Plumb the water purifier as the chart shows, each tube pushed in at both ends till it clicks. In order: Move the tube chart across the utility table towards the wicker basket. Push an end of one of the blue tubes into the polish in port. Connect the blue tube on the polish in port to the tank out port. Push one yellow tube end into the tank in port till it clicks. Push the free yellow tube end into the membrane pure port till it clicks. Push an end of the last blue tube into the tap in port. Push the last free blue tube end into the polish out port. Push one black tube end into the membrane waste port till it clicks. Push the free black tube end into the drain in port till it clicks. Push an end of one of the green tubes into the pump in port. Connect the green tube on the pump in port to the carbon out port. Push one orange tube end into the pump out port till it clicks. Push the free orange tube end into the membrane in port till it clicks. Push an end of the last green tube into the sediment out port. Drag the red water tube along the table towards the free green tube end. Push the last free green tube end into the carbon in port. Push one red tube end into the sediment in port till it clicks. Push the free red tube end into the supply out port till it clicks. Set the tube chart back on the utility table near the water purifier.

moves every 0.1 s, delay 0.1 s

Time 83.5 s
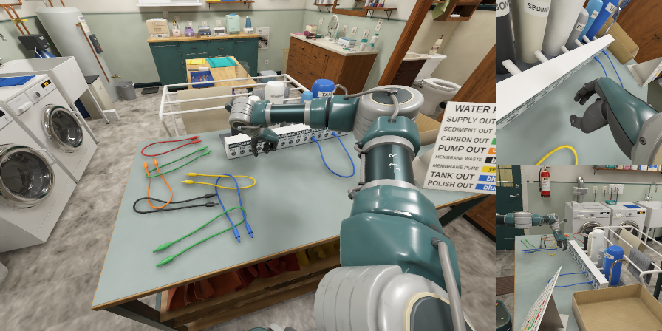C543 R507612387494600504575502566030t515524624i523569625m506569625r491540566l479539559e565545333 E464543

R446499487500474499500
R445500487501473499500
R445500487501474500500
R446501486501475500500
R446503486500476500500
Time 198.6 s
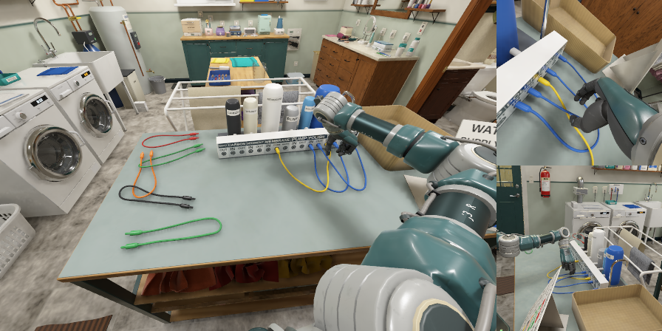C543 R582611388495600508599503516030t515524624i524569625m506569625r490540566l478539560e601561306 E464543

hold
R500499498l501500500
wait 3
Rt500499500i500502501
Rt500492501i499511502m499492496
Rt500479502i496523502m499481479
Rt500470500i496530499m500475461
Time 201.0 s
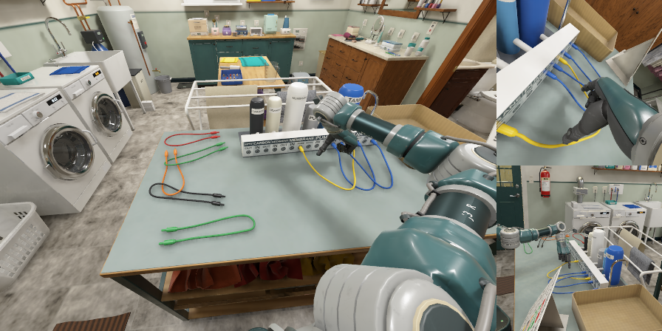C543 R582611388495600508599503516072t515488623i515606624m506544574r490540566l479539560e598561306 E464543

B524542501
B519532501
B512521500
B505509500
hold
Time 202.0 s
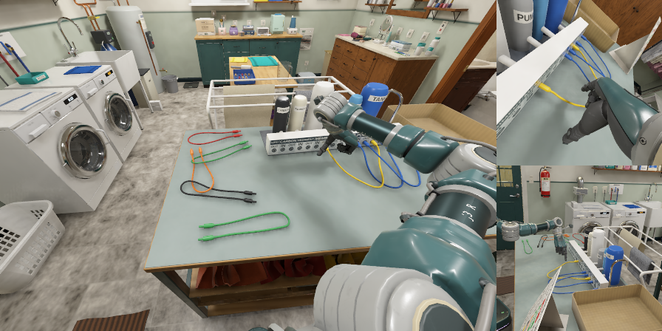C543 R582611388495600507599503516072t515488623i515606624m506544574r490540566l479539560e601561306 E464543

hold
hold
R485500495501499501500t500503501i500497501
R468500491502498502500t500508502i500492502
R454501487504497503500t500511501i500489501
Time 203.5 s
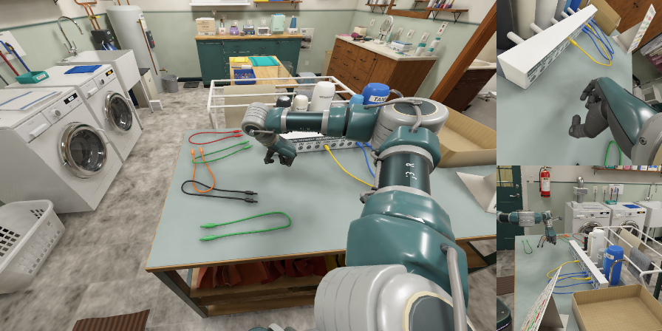C543 R522614373495600506599504516020t517521607i517570607m506544574r490540566l479539559e570549332 E464543

R445502486498501498500t500503499m500500501l500500501e449493519
R444502486t500504499e447489515
R444501486499500500500t501506499i501494498m500500498r500500499l500500499e447488511
R445501486t501501500i500500501m500500499r500500501e449494508
R446502486499500501500i500501501e451499505
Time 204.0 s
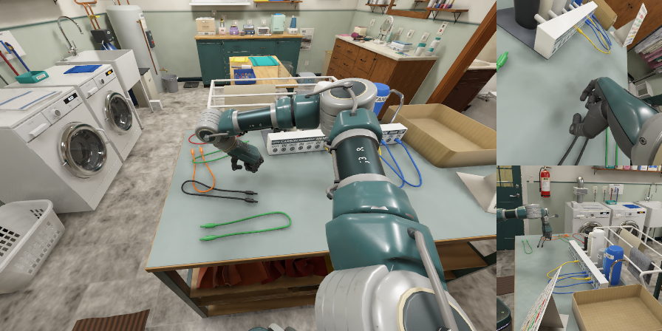C543 R493616366497600503599502515014t517526606i518566607m506543574r490540565l479539560e542544339 E464543

R446502486499500502500m500500501r500500501e451496501
R445502486499499503500e450495498
R445502486500499503500e451497495
R445502486
R446502486499500499500
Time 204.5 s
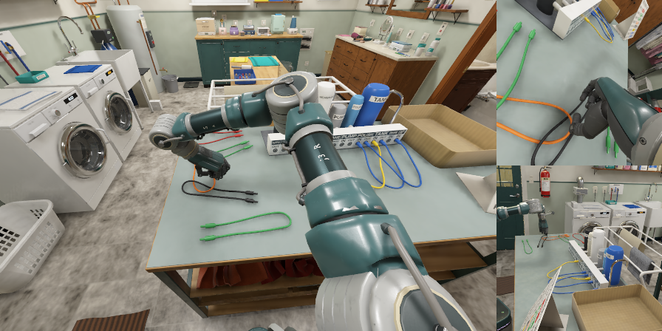C543 R462618358494600502599505516016t517524606i517569608m506543574r490540566l479539559e516543338 E464543

R446502487499501496500
R453502488499501496500
R464501490500501497500
R482500494
R494500497
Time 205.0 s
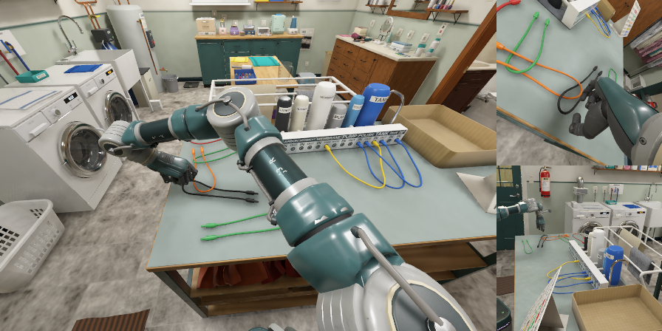C543 R442619353500600500599500514016t517524606i517569608m506543574r490540566l479539559e493548330 E464543

hold
hold
hold
hold
hold
R500509504500496500500t500503500i500498500
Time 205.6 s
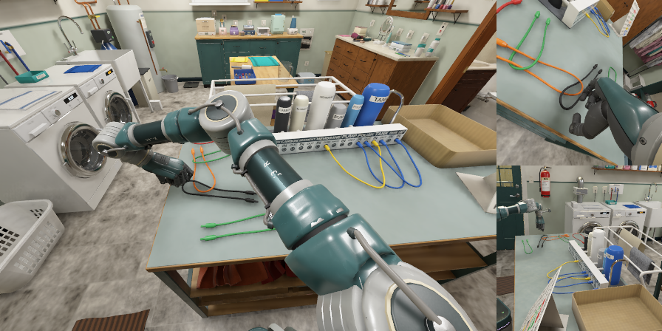C543 R441619353500600500599500514016t517524606i517569608m506543574r490540566l479539559e493548330 E464543

R499519509500493500500i500497499r500500499
R498523509500494500500t500508497i501491496m500500498r500500497l500500498
R498521506500496500500t500501499i500498499m500501500r500500499l501500500
R499518502t500506498i501494498m500500498r500500499l501500499
R500517499501499500500t500497502i499504502m500500501r500500502l500500502
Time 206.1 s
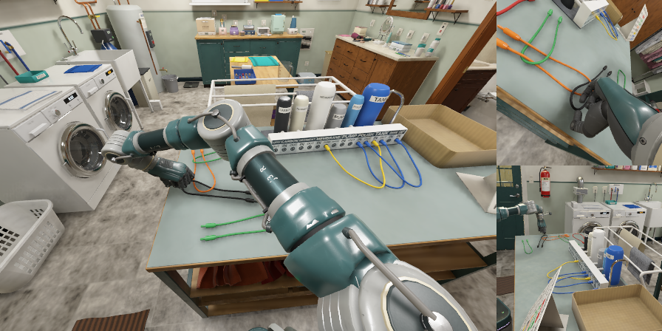C543 R441628357500600500597500522009t517530605i518563606m506544573r490540565l479539558e491554330 E464543

R500513499r500500501l500500501
R501509499
R500505499m500500501
hold
hold
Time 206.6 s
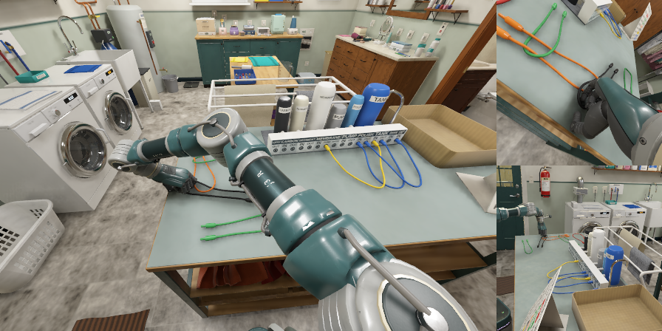C543 R440633358500600500597500523012t517528606i517566607m506543574r490540566l479539559e490557330 E464543

Rt500503500i500498501
Rt500505500i500496501
hold
Ri500495501
Ri500495500
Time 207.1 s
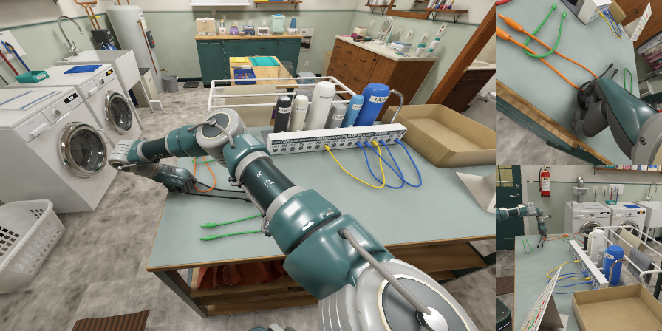C543 R440633358500600501597500523006t517532606i518563608m506543574r490540566l479539559e490557330 E464543

Rt500501500i501495500
Rt500502500i500495500
Rt500503500i500496501
Rt500503500i500496501
Rt500503500i500496501
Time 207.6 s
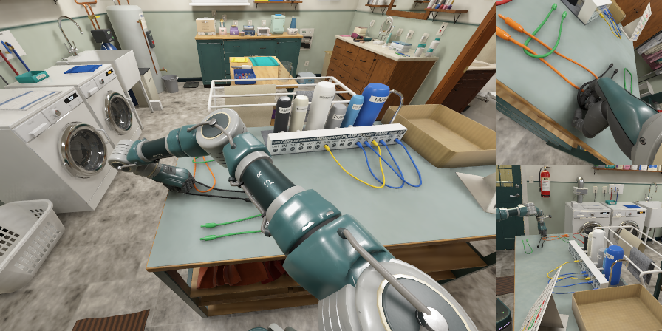C543 R440633358500600501597500523000t517536607i519556608m506543574r490540566l479539559e490557330 E464543

Rt500503500i501495500
Rt500503500i501495500
Rt500504499i501495499
Rt500501499i500498499
Rt501504497i501495497m500500498r500500498l500500498
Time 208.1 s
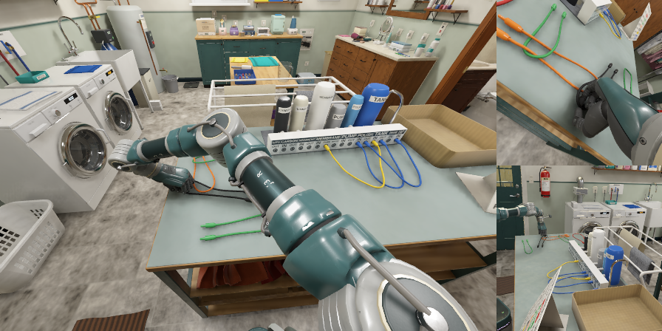C543 R440633358500600501597500523000t517536607i519555608m506543574r490540566l479539559e490557330 E464543

Rm500500497r500500497
Rm500500497r500500497l501500497
Rm500500497r500500497
Rm500500497r500500497l501501498
Rm500500497r500500497l500500498
Rm500500497r500500497l500500498
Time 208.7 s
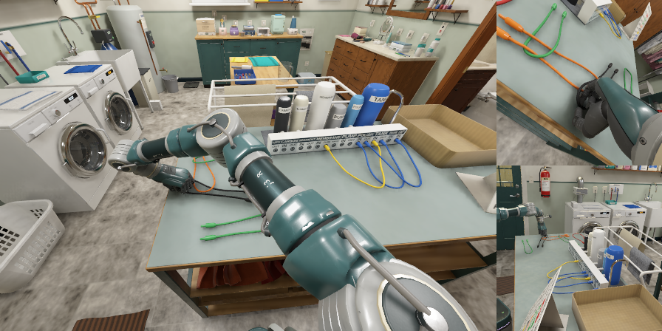C543 R440633358500600501597500523000t518536606i520554607m506543569r490540561l479540555e490557330 E464543

R500500498t500505498i500494498m500500497r500501498l500500498
R500497498t501508496i501492496m500500497r500501498l500501498
R500493498m500500497
R500490498m500501498r499501498l500501499
R500489498i501492496m500501498l500501499
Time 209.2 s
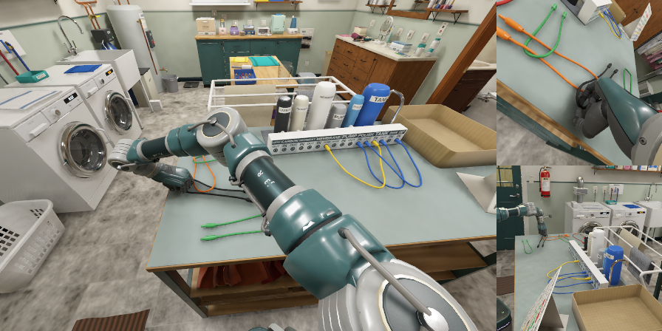C543 R441632357500600500597500523000t518536606i520553607m506544565r490541558l479540553e491555330 E464543

R500493498l500501499
Rm500501499r500501499l500501499
hold
Rr500501499
R500497499500499500500r500501499
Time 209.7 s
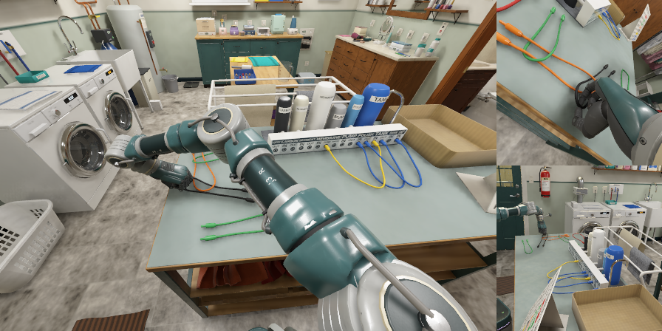C543 R441630357500600500597500523000t518536606i520553607m506545563r490542556l478542551e491555330 E464543

R500486499500498500500
R500472498500496500500
R499464498500495500500
R499462498500494500500
R499461498500494500500
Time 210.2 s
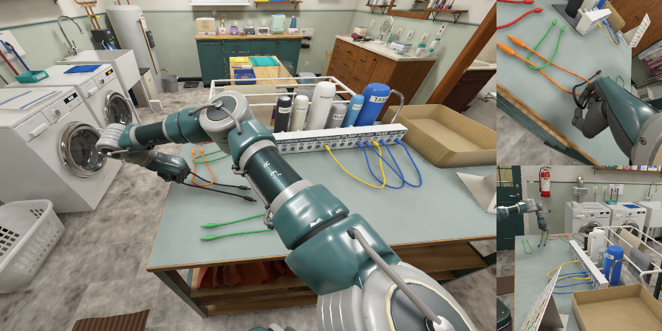C543 R440616357499600500596500530000t518536606i520553608m506545563r490543556l478542551e494546330 E464543

R499461498500494499500
R500461498500494499500
R501461498500494500500
R502459498500491500500e508472495
R504458497500488500500e509465492
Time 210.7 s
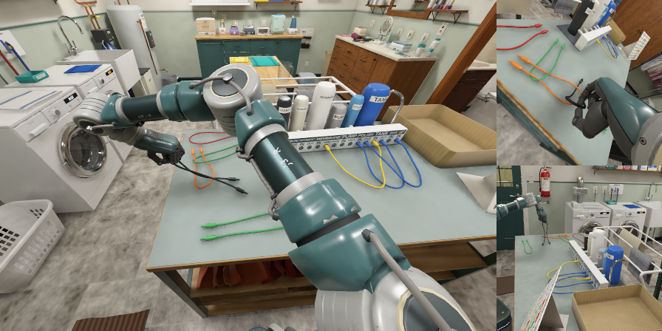C543 R441594357500600500590500543000t518537606i520553608m506545563r490543556l478542551e497534329 E464543

R505456496500486500500e512460489
R506455495500485500500e515462489
R508455496500484500500e518468491
R508456496500484500500
R508455496500484500500
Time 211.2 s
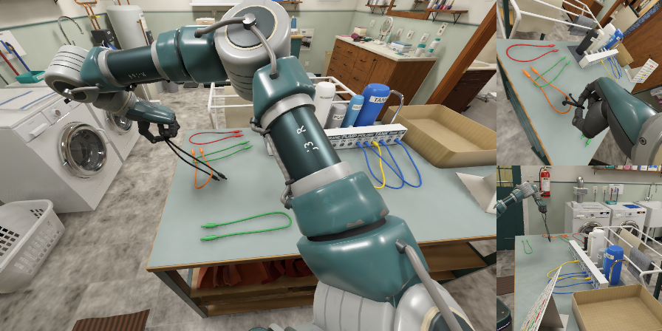C543 R444571356500600500575500567000t518537606i520553608m506545563r490543556l478542551e506515324 E464543

R507456495500484500500e519472488
R507460495500486500500e517473486
R506466496501488500500
R503481498500493500500
R501493499500497500500
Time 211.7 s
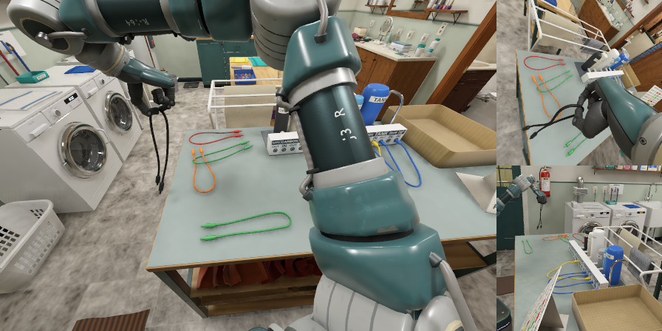C543 R447555355500600500560500580000t518537606i520553608m506545563r490543556l478542551e515505320 E464543

hold
hold
hold
hold
hold
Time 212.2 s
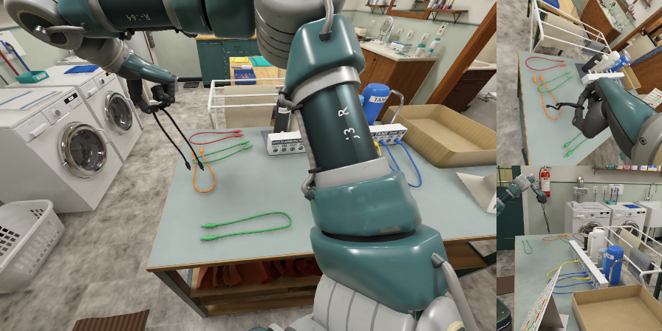C543 R447555355500600500560500580000t518537606i520553608m506545563r490543556l478542551e515505320 E464543

hold
hold
hold
hold
hold
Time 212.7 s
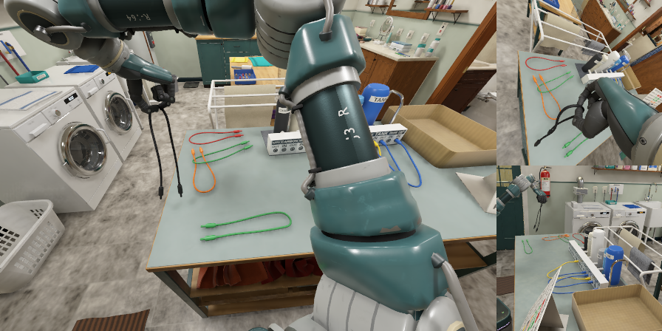C543 R447555355500600500560500580000t518537606i520553608m506545563r490543556l478542551e515505320 E464543

hold
hold
hold
hold
hold
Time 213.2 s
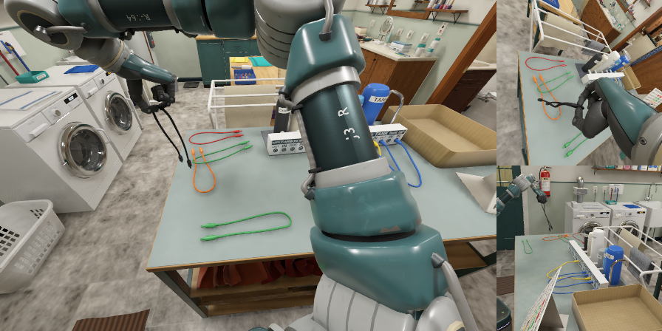C543 R447555355500600500560500580000t518537606i520553608m506545563r490543556l478542551e515505320 E464543

hold
hold
hold
hold
hold
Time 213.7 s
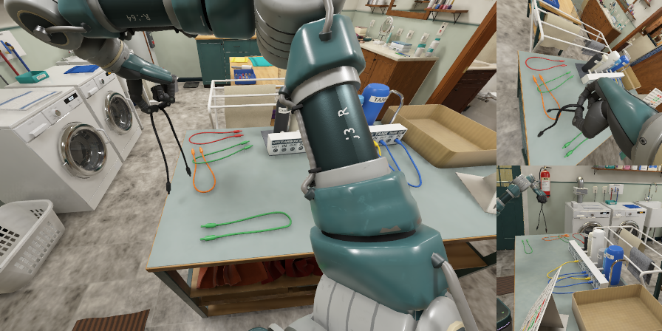C543 R447555355500600500560500580000t518537606i520553608m506545563r490543556l478542551e515505320 E464543

hold
hold
hold
hold
hold
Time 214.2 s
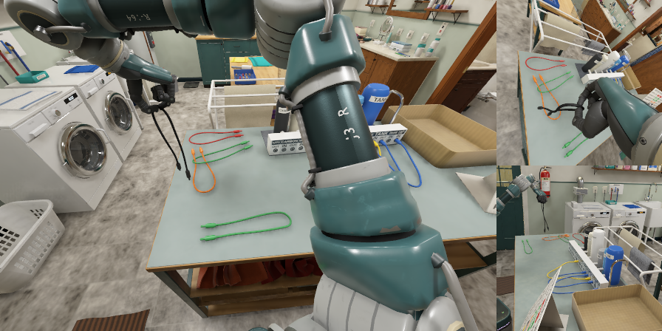C543 R447555355500600500560500580000t518537606i520553608m506545563r490543556l478542551e515505320 E464543

hold
hold
hold
hold
hold
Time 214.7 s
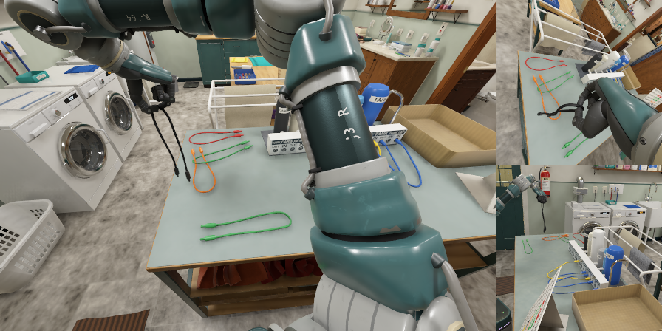C543 R447555355500600500560500580000t518537606i520553608m506545563r490543556l478542551e515505320 E464543

hold
hold
hold
hold
hold
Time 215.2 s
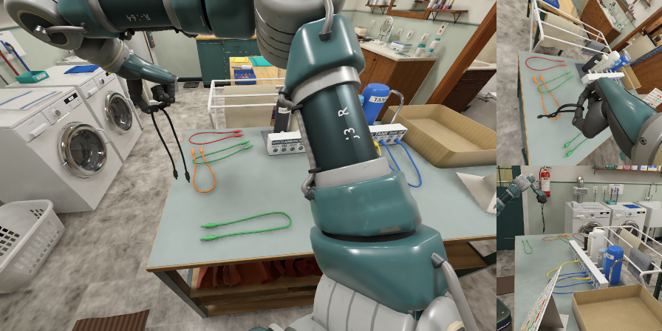C543 R447555355500600500560500580000t518537606i520553608m506545563r490543556l478542551e515505320 E464543

hold
hold
hold
hold
hold
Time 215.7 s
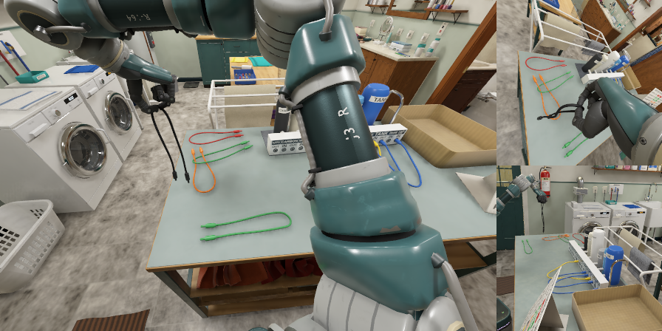C543 R447555355500600500560500580000t518537606i520553608m506545563r490543556l478542551e515505320 E464543

hold
hold
hold
hold
hold
R513500500500502500500
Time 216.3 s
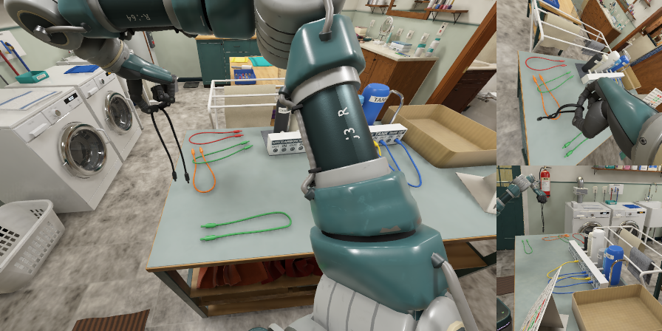C543 R447555355500600500560500580000t518537606i520553608m506545563r490543556l478542551e515505320 E464543

R528502502500504500500
R542502504500506500500
R547503505500507500500
R548503505500507500500
R547504505500507500500e540503502
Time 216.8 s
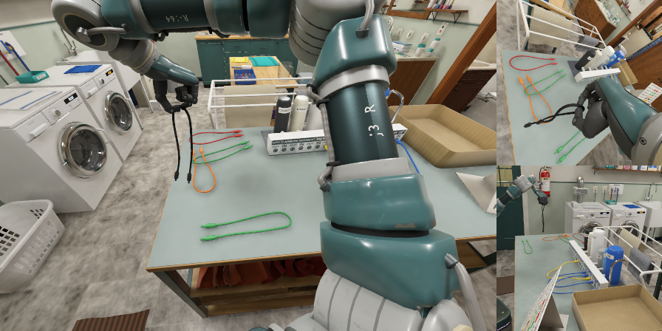C543 R467556358499600500567500574000t518537606i520553608m506545563r490543556l478542551e533505322 E464543

R547503505500507500500
R546503505500507500500
R544503506502507501500
R542503506503508502500
R541502506504508502500
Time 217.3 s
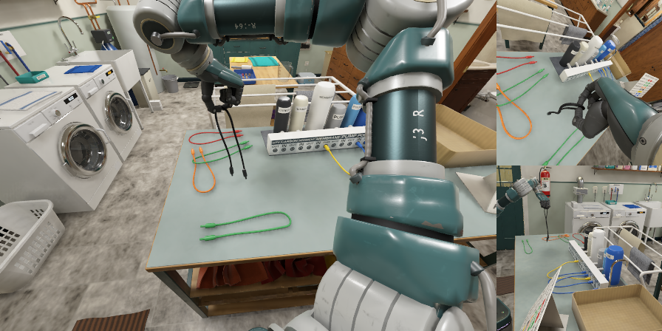C543 R491558362497600503576500565000t518537606i520553608m506545563r490543556l478542551e553509322 E464543

R541502506504508502500e536512495
R541503506504508502500e536513494
R540504506504508502500e535517494
R537508505503509502500e531519495
R532514504502510502500
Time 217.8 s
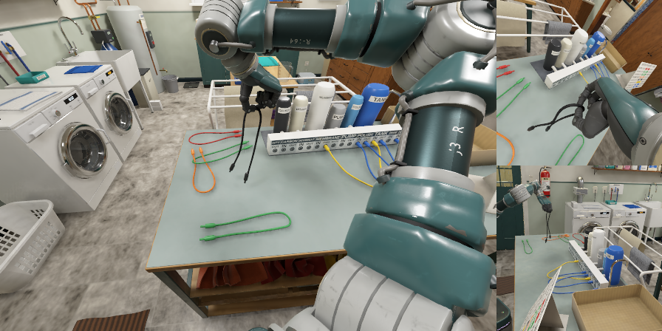C543 R510560366494599510584500554000t518537606i520553608m506545563r490543556l478542551e571517319 E464543

R523520502500510500500
R513525500498510498500
R503529496497510498500
R495532493496510498500
R489532491494509497500
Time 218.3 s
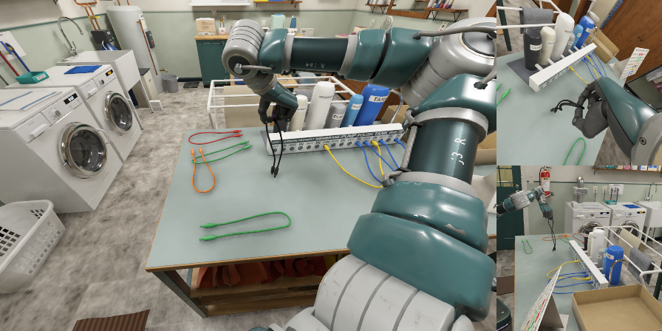C543 R518572367496600509593500538000t518537606i520553608m506545563r490543556l478542551e572522322 E464543

R484531490493507497500e476498512
R480531488495506499500e475499512
R477531485497505499500
R475531483499504500500
R474530482500503500500
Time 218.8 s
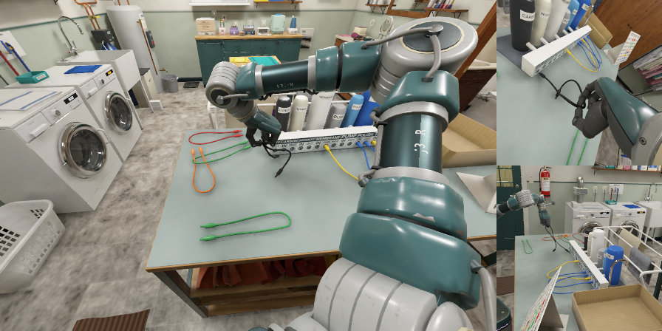C543 R509590361501600500596499527000t518537606i520553608m506545563r490543556l478542551e559522328 E464543

R473529482500503500500
R473530482500503500500
R473531482500503501500
R474531482500503501500e468509509
R474531482500503500500e466509508
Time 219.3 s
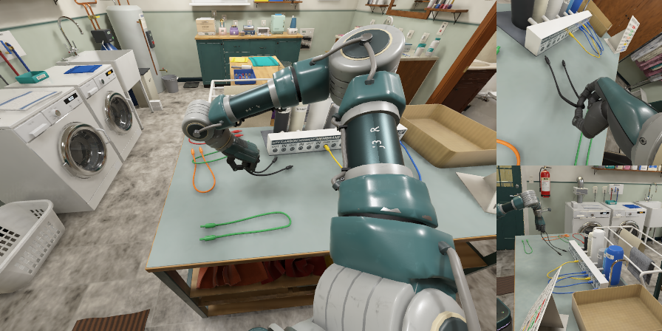C543 R495606352500600501598500521000t518537606i520553608m506545563r490543556l478542551e542526334 E464543

R475531483500504500500e466512507
R475532483499504501500
R477531484500503501500
R480526486500502500500
R484521489
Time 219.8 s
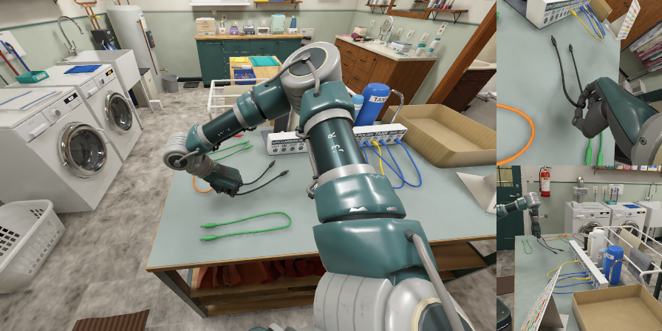C543 R482624343500600500599500515000t518537606i520553608m506545563r490543556l478542551e526533337 E464543

R487519491
R489517492
R493510495e494511502
R497503497e500508502
Re501503501
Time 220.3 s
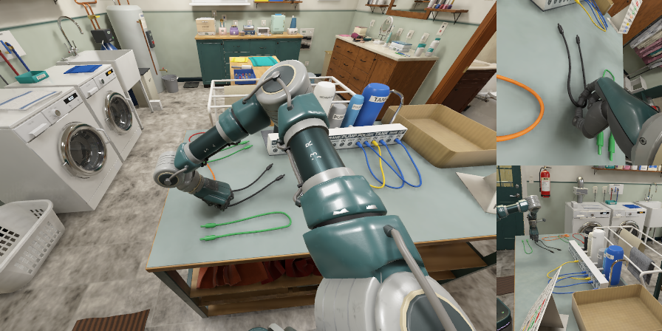C543 R477631340500600500599500515000t518537606i520553608m506545563r490543556l478542551e520539338 E464543

hold
hold
Ri501493496
Rt500502499i499500498m500499502r500499502l500499501
Rt499491501i497512500m500498507r500498506l501499503
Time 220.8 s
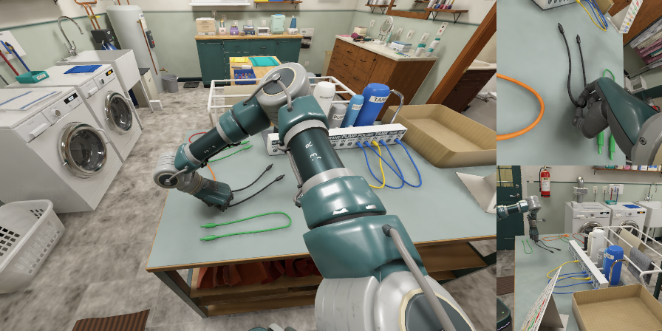C543 R477631340500600500599500515000t518537606i520553608m506545563r490542556l478542551e520539338 E464543

Rt499485500i497521500m500500508l501498507
Rt499483502i497520500m500500507l501498506
Ri499511500m500500506r500500502
Rt500495500r500500502l500500502
Rm500500502r500500502l500500502
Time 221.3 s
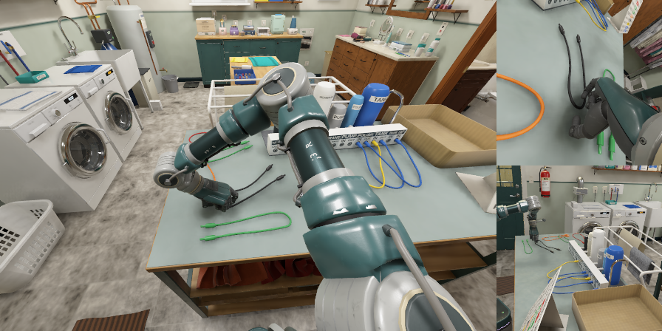C543 R477631340500600500599500515026t517519607i517575608m506544575r490541564l479539559e520539338 E464543

Rt499498500i499502500r500500502
Rt498492506i498508506r500500502
R498499499i499507507
R493494498
R490488497t500498502
R492481497
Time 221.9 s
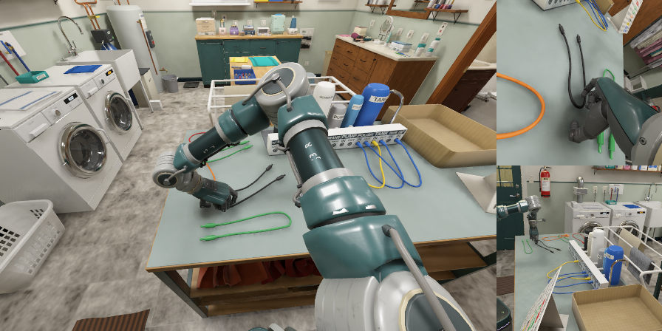C543 R475630340500600500599500515037t515511612i515583614m506544575r490541565l479539560e518538337 E464543

R497476498
R501473499
R503475499
R502485499
R500494498
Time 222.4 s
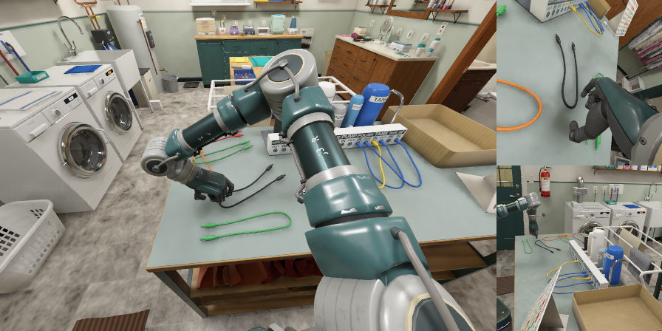C543 R475618340500600500599500515037t515511613i515583615m506544575r490541565l479539560e522532336 E464543

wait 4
R500500499
hold
hold
hold
Ri500501501
Rt501495505i501507506m499501511
Rt502488510i504515510m498510532
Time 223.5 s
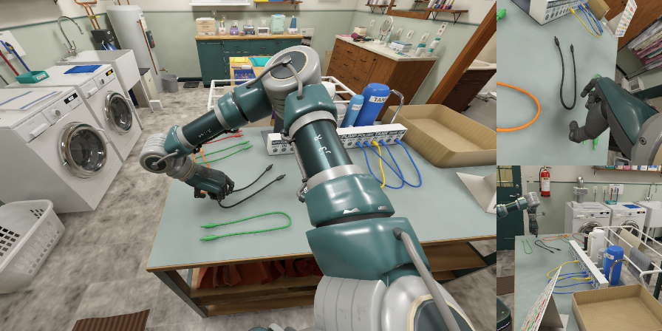C543 R475617340500600500599500515038t515511614i515584615m506544575r490541565l479539560e522532336 E464543

Rt499482509i506519508m499539547
Rt499484504i506514503m501559537
Rt501489500i505506500m502546517
Rt500495500m502528502
hold
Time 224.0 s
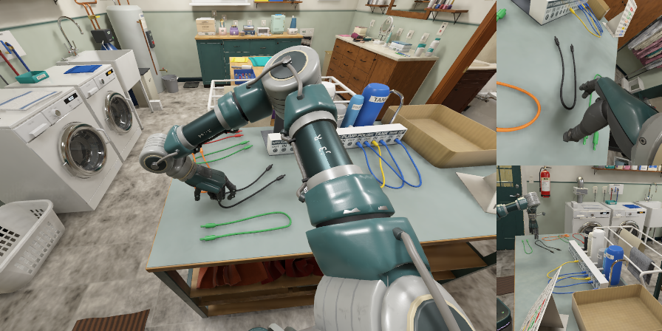C543 R475617340500600500599500515096t516489623i523605624m506599626r490541565l479539560e522532336 E464543

hold
hold
hold
R511499508500505501500t500510502i500496501m500495500
R523499519501510501500t500516502i500490501m500490500
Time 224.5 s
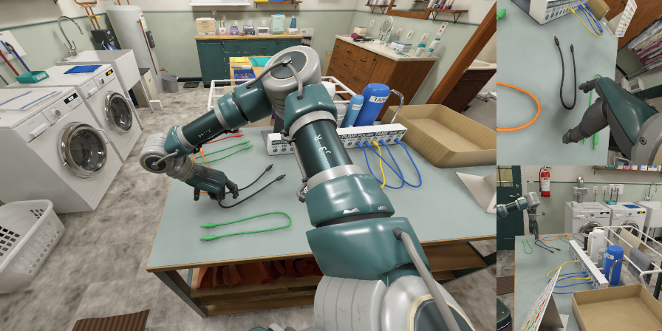C543 R478617342499600500599501510095t515493624i524602625m506604626r490541565l479539560e524532337 E464543

R533499528501515501500t500516501i500488501m500489500
R537498532502519501500t500511500i500489500m500489500
R538498533502522502500t500510500i500490500m500489500e533502500
R539498533502523502500t500513500i500490500m500489500e531503499
R538498533503524502500t500515500i500490500m500488500
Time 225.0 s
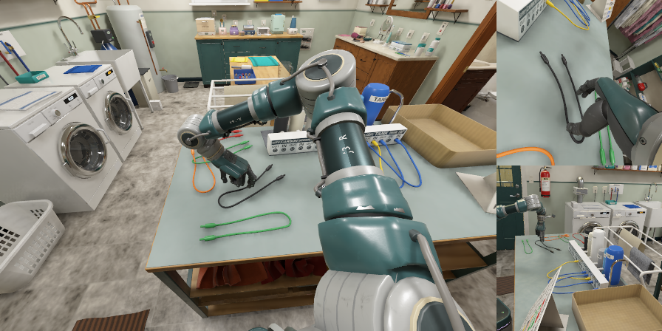C543 R497617360497600504597504474055t515515625i524584626m506585626r490541565l479539560e541534337 E464543

R539499533503524502500i500489500m500488500
R539499533503522501500t500507500i500489500m500488500
R537498532502519499500t500502500i500495500m500494500e519515500
R531498528500514496500t500502500i500494500m500494500e507515502
R524499521498509494500t500502499i500497499m500498499l500500499
